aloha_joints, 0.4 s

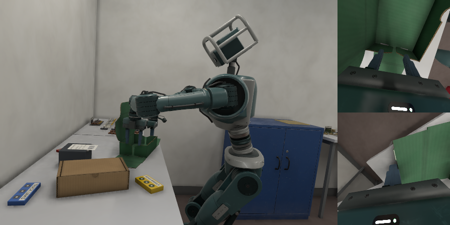R joints 89 47 -112 90 -91 67 -141, 491 -270 15, 0 0 -100, -6 100 0, 0. L joints 79 30 -87 95 -100 86 -22, 474 103 78, 2 -2 -100, -100 -6 -2, 55. Torso joints 376. Base. Camera 71 1118 379, 22 -97 -12, -97 -23 8
[1.382, 0.530, -1.525, 1.652, -1.749, 1.508, -0.391, 0.50, 1.547, 0.821, -1.947, 1.562, -1.586, 1.175, -2.455, 0.00, 0.376, 0.000, 0.000, 0.000]

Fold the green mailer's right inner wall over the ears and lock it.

[1.371, 0.526, -1.534, 1.636, -1.748, 1.503, -0.401, 0.51, 1.624, 0.797, -1.953, 1.610, -1.546, 1.224, -2.401, 0.00, 0.373, 0.000, 0.000, 0.000]
